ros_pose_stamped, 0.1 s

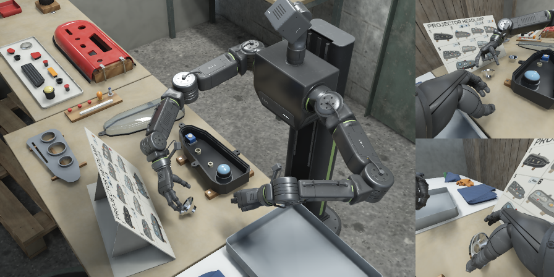R 612 106 76, -43 52 -74, 77 64 0, 81, tips 12 -10 103, 20 88 104, 5 88 106, -9 34 55, -18 33 50. L 483 260 119, -27 -47 -84, -87 50 0, 24, tips 13 -21 105, 20 -58 106, 5 -57 105, -8 -34 55, -18 -32 50. Base. Camera 1158 1053 1311, -42 -61 -67, -81 58 -3
right_pose: {position: {x: 0.6124, y: 0.1063, z: 0.0762}, orientation: {x: -0.395, y: -0.844, z: -0.153, w: 0.327}}
right_gripper: {position: 0.0806}
right_thumb: {thumb_x: 0.0121, thumb_y: -0.0099, thumb_z: 0.1033}
right_index: {index_x: 0.0199, index_y: 0.0880, index_z: 0.1043}
right_middle: {middle_x: 0.0050, middle_y: 0.0885, middle_z: 0.1056}
right_ring: {ring_x: -0.0087, ring_y: 0.0343, ring_z: 0.0552}
right_little: {little_x: -0.0177, little_y: 0.0333, little_z: 0.0500}
left_pose: {position: {x: 0.4827, y: 0.2596, z: 0.1194}, orientation: {x: 0.480, y: -0.830, z: 0.141, w: 0.246}}
left_gripper: {position: 0.0239}
left_thumb: {thumb_x: 0.0130, thumb_y: -0.0209, thumb_z: 0.1046}
left_index: {index_x: 0.0199, index_y: -0.0575, index_z: 0.1056}
left_middle: {middle_x: 0.0049, middle_y: -0.0573, middle_z: 0.1051}
left_ring: {ring_x: -0.0082, ring_y: -0.0336, ring_z: 0.0553}
left_little: {little_x: -0.0176, little_y: -0.0324, little_z: 0.0498}
base: {forward: 0.0000, left: 0.0000, turn_left: 0.000}

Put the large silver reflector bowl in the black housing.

right_pose: {position: {x: 0.6121, y: 0.1064, z: 0.0632}, orientation: {x: -0.397, y: -0.844, z: -0.154, w: 0.327}}
right_thumb: {thumb_x: 0.0122, thumb_y: -0.0098, thumb_z: 0.1034}
right_index: {index_x: 0.0198, index_y: 0.0881, index_z: 0.1043}
right_middle: {middle_x: 0.0049, middle_y: 0.0884, middle_z: 0.1051}
right_ring: {ring_x: -0.0088, ring_y: 0.0343, ring_z: 0.0544}
right_little: {little_x: -0.0174, little_y: 0.0333, little_z: 0.0501}
left_pose: {position: {x: 0.4827, y: 0.2596, z: 0.1193}, orientation: {x: 0.480, y: -0.830, z: 0.141, w: 0.246}}
left_gripper: {position: 0.0241}
left_thumb: {thumb_x: 0.0130, thumb_y: -0.0207, thumb_z: 0.1046}
left_index: {index_x: 0.0198, index_y: -0.0576, index_z: 0.1055}
left_ring: {ring_x: -0.0083, ring_y: -0.0335, ring_z: 0.0555}
left_little: {little_x: -0.0174, little_y: -0.0324, little_z: 0.0498}
base: {forward: 0.0000, left: -0.0001, turn_left: 0.000}
